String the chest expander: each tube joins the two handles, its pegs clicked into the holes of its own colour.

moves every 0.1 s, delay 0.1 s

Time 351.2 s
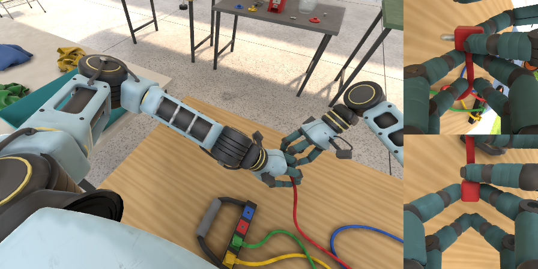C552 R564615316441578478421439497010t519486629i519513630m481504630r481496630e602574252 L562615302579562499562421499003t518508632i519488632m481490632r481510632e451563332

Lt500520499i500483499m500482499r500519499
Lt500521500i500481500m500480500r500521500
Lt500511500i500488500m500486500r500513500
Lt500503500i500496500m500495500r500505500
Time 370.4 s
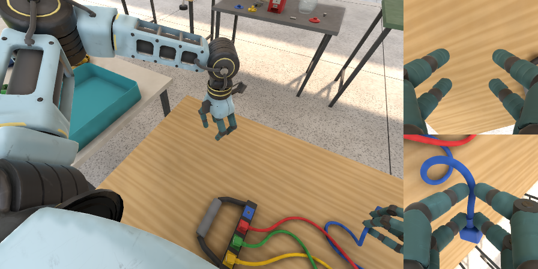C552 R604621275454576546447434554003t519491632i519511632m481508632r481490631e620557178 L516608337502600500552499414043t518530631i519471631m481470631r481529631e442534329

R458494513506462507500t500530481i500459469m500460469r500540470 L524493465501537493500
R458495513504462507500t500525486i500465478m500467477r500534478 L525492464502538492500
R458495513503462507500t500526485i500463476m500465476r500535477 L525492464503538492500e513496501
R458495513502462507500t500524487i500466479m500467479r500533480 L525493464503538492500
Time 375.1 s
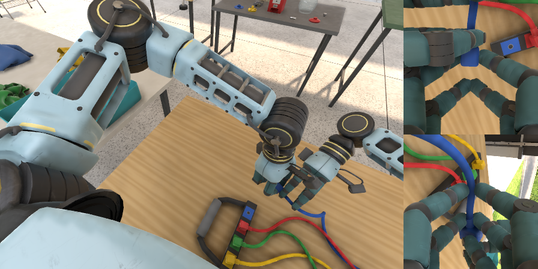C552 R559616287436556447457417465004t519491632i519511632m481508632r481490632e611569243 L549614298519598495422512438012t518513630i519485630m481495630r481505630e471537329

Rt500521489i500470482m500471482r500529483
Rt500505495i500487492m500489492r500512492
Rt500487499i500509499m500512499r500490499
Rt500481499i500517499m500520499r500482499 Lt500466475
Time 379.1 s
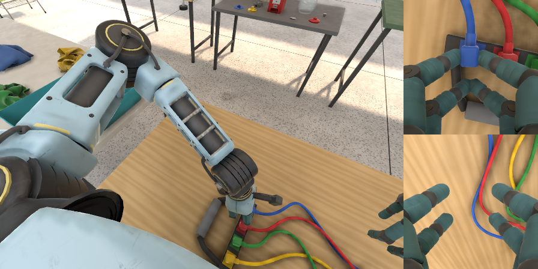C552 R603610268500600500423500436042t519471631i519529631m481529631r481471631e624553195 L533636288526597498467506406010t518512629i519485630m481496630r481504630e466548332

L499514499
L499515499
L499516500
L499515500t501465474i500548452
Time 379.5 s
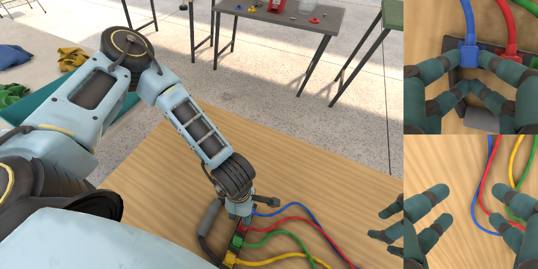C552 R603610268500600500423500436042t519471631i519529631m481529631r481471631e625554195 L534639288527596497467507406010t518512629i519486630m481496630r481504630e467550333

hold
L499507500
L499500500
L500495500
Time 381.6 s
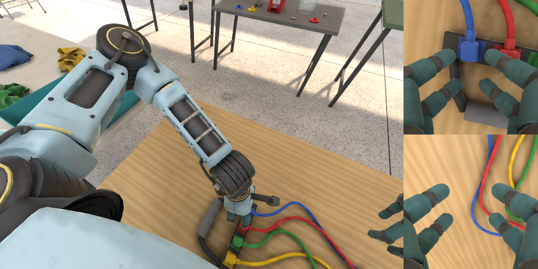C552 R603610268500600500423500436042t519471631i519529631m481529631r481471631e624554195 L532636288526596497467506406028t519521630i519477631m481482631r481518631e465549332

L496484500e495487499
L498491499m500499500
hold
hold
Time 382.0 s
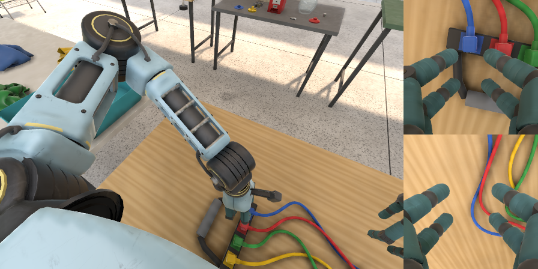C552 R603610268500600500423500436042t519471631i519529631m481529631r481471631e624554195 L531630288526596497467506406025t519521631i519479631m481480631r481520631e462544332

hold
L499489500t499507500i500493500m500493500r500507500
L499477500t499519500i500481500m500481500r500519500
L499459500
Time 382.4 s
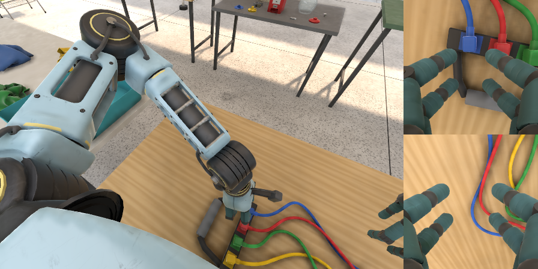C552 R603610268500600500423500436042t519471631i519529631m481529631r481471631e624554195 L531628288526596497467506406032t519525631i519476631m481476631r481524631e462544332

L499447499i500488500m500488500r500512500
L498448499t500503500
L499456499
L499473499
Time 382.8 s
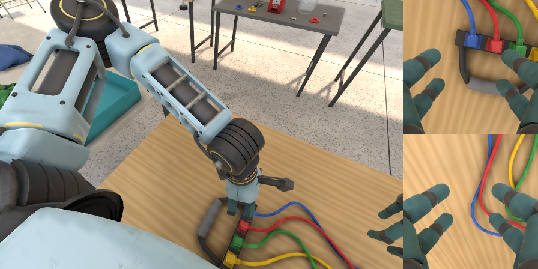C552 R603610268500600500423500436042t519471631i519529631m481529631r481471631e624554195 L531611288527596498467507406061t518539631i519461631m481461631r481538631e457535331

L499486499
hold
hold
hold
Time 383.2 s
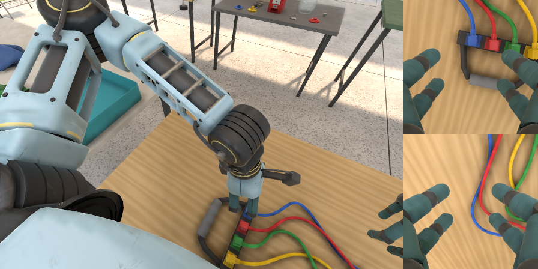C552 R603610268500600500423500436042t519471631i519529631m481529631r481471631e624554195 L531607288526596497467506406061t518539631i519461631m481461631r481538631e456533330

hold
hold
hold
hold
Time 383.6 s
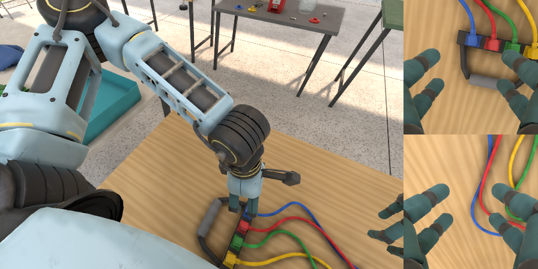C552 R603610268500600500423500436042t519471631i519529631m481529631r481471631e624554195 L531607288526596497467506406061t518539631i519461631m481461631r481538631e456533330

hold
hold
hold
hold
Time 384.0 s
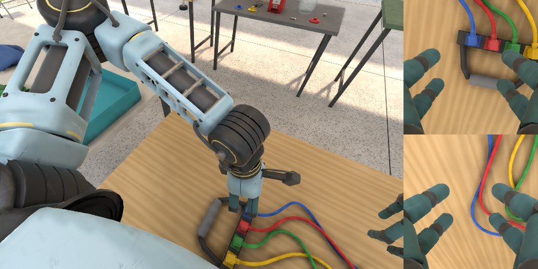C552 R603610268500600500423500436042t519471631i519529631m481529631r481471631e624554195 L531607288526596497467506406061t518539631i519461631m481461631r481538631e456533330

done
